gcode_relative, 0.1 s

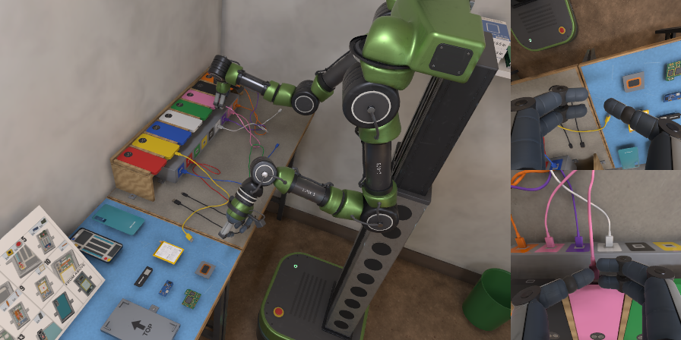R 647 -261 130, 7 -3 -100, -6 100 -3, 3, tips 0 -11 128, 12 9 131, -12 9 130. L 326 332 122, 8 1 -100, 34 94 3, 18, tips 0 18 129, 12 -17 131, -12 -17 131. Base. Camera 82 1015 1063, 21 -70 -68, -93 -36 9

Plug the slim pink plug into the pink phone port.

T1 G91 G1 X0.3 Y-0.8 Z0.0 A-0.1 B-0.2 C2.5 S0.0
T2 G91 G1 X0.0 Y0.0 Z0.0 A0.0 B0.0 C0.0 S18.3
